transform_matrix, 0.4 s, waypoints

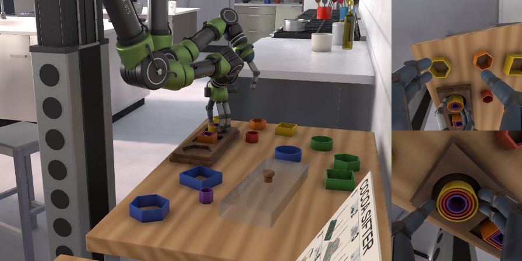R 251 276 866, 0 1 -100, 68 -73 -1, 63, tips 0 -40 145, 12 40 147, -12 40 147. L 291 471 969, 0 0 -100, 96 -26 0, 74, tips 0 46 146, 12 -45 147, -12 -45 147. Base. Camera 653 -1268 1336, -28 91 -29, 96 30 0
right matrix: 0.734 0.679 -0.002 0.251 0.679 -0.734 0.005 0.276 0.002 -0.005 -1.000 0.866; gripper: 0.063; thumb: 0.000 -0.040 0.145; index: 0.012 0.040 0.147; middle: -0.012 0.040 0.147
left matrix: 0.263 0.965 0.002 0.291 0.965 -0.263 0.000 0.471 0.000 0.002 -1.000 0.969; gripper: 0.074; thumb: 0.000 0.046 0.146; index: 0.012 -0.045 0.147; middle: -0.012 -0.045 0.147
base: 0.000 0.000 0.000

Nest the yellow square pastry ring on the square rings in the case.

right matrix: 0.734 0.679 -0.002 0.252 0.679 -0.734 0.005 0.276 0.002 -0.005 -1.000 0.876; gripper: 0.069; thumb: 0.000 -0.044 0.145; index: 0.012 0.043 0.146; middle: -0.012 0.043 0.147
left matrix: 0.263 0.965 0.003 0.291 0.965 -0.263 0.001 0.471 0.001 0.003 -1.000 0.970
